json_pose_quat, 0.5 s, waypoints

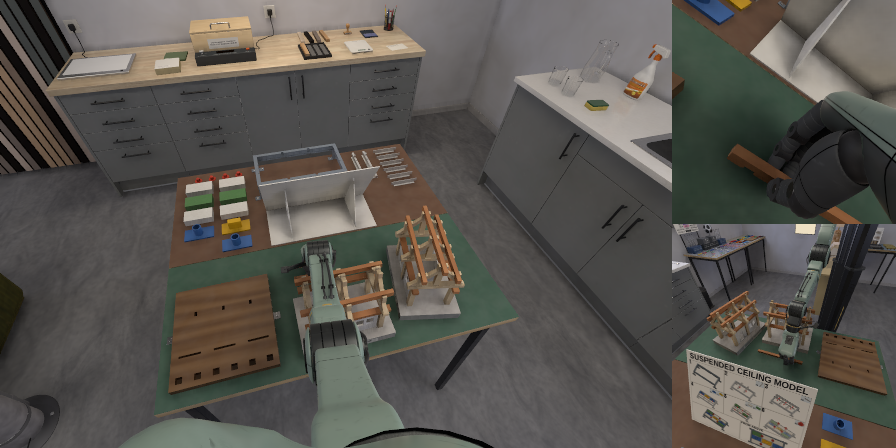R 500 542 7, -5 -7 -100, 61 79 -9, 8, tips 20 42 148, 31 68 150, 8 69 150, -13 48 74. Base. Head 42 47. Camera 89 54 951, 50 46 -74, 68 -74 0
{"arm": {"position": [0.500, 0.542, 0.007], "rotation": [0.012, -0.322, -0.946, 0.044], "gripper": 0.008, "thumb": [0.020, 0.042, 0.148], "index": [0.031, 0.068, 0.150], "middle": [0.008, 0.069, 0.150], "ring": [-0.013, 0.048, 0.074]}, "base": [0.000, 0.000, 0.000], "head": [0.741, 0.828]}

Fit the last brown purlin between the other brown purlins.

{"arm": {"position": [0.499, 0.541, 0.097], "gripper": 0.000, "thumb": [0.021, 0.053, 0.145], "index": [0.030, 0.063, 0.149], "middle": [0.008, 0.063, 0.148], "ring": [-0.013, 0.050, 0.069]}, "head": [0.744, 0.828]}
